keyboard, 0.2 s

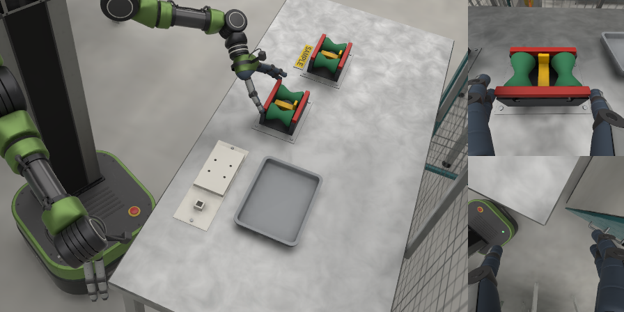R -214 1078 522, 3 100 -2, 17 -3 -99, 126, tips 0 -75 146, 12 74 147, -12 74 147. L 207 1095 1124, 72 61 -33, -45 6 -89, 126, tips 0 75 146, 12 -85 142, -12 -79 144. Base. Camera 1173, 7 78 62, 100 -9 0

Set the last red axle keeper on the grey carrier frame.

L> f3 x2 thumb 0 5 -1 middle 0 -7 -2
